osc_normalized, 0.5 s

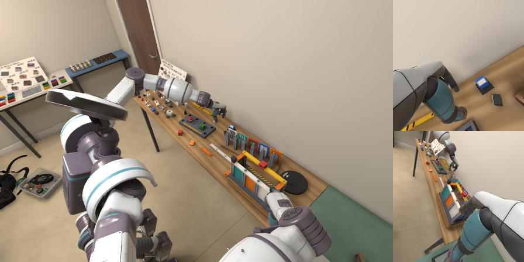R 430 -568 344, 0 0 -100, 71 70 0, 119, tips 21 -14 152, 30 130 154, 6 130 154. L 865 177 95, 2 0 -100, -100 -2 -2, 28, tips 22 -25 153, 22 -91 155, 9 -55 93. Camera 105 -689 1065, 39 62 -68, 78 -61 -11

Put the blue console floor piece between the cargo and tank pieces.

[0.000, -0.001, 0.000, 0.000, 0.000, 0.000, -1.00, 0.000, 0.000, 0.000, 0.000, 0.000, 0.000, 0.000, 0.000, 0.000, 0.274, -0.427, -0.144, 0.013, -0.016, 0.173, 0.54, 0.000, 0.000, 0.000, 0.000, 0.000, 0.000, 0.000, 0.000, 0.000]
